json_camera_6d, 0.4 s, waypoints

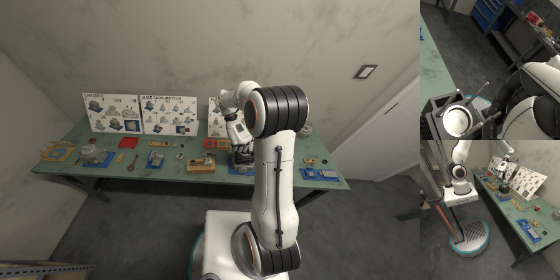R 172 58 788, 4 70 72, 54 59 -60, 0, tips 24 55 154, 26 82 156, 9 62 94, -14 59 84, -31 58 76. Base. Head 3 49. Camera 1634, 0 -65 -76
{"arm": {"position": [0.172, 0.058, 0.788], "rotation": [0.843, -0.408, 0.350, 0.536, 0.592, -0.602], "gripper": 0.000, "thumb": [0.024, 0.055, 0.154], "index": [0.026, 0.082, 0.156], "middle": [0.009, 0.062, 0.094], "ring": [-0.014, 0.059, 0.084], "little": [-0.031, 0.058, 0.076]}, "base": [0.000, 0.000, 0.000], "head": [0.053, 0.862]}

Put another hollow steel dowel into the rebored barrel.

{"arm": {"position": [0.172, 0.080, 0.814], "rotation": [0.843, -0.409, 0.350, 0.537, 0.593, -0.599], "gripper": 0.000, "thumb": [0.025, 0.057, 0.153], "index": [0.026, 0.081, 0.155], "middle": [0.009, 0.062, 0.095], "ring": [-0.015, 0.059, 0.084], "little": [-0.030, 0.058, 0.076]}, "base": [0.000, 0.000, 0.000], "head": [0.053, 0.862]}
